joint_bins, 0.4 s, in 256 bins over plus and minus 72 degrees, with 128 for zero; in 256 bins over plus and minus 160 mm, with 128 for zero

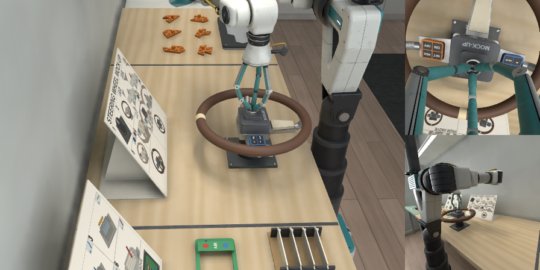R joints 93 13 -84 116 -85 95 -145, 297 80 180, 0 0 -100, 37 93 0, 8, tips 0 -11 199, 9 5 199, -9 5 199. Torso joints 381. Base. Camera 568 1324 957, -8 -81 -58, -100 8 2

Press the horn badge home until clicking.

126 128 126 128 125 127 128 18 128 128 128 128 129 128 128 128 128 128 128 128 128
